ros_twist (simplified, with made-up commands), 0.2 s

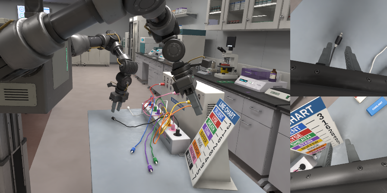R 614 -173 292, 44 -16 -88, -34 -94 0, 32. L 316 477 72, -22 21 -95, 72 69 -1, 32. Base. Camera 373 -883 519, 8 96 -25, 100 -8 5

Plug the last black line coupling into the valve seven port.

right_twist: {linear: {x: 0.000, y: 0.000, z: 0.000}, angular: {x: 0.00, y: 0.00, z: 0.00}}
right_gripper: {position: 0.032}
left_twist: {linear: {x: -0.012, y: 0.018, z: -0.021}, angular: {x: 0.00, y: -0.03, z: 0.10}}
left_gripper: {position: 0.032}
cmd_vel: {linear: {x: 0.000, y: 0.000}, angular: {z: 0.00}}
